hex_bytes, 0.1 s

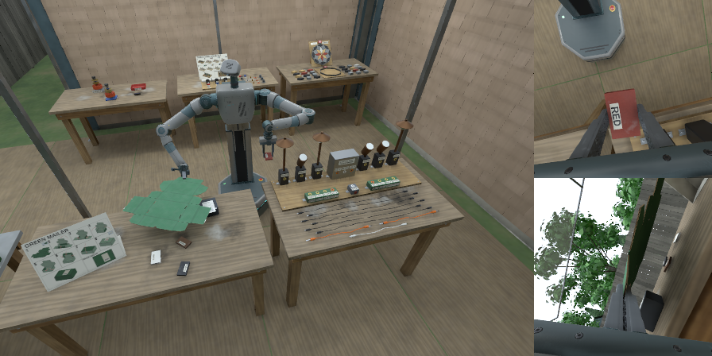R -637 1351 1576, 30 -29 -91, -7 94 -33, 2. L -3 1264 1747, 0 100 0, 99 0 15, 54. Base. Camera 1474, -1 65 76, 100 1 0

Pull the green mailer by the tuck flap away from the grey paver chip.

7257F58A07ED8237F7FF4800800800800800800A77800800800
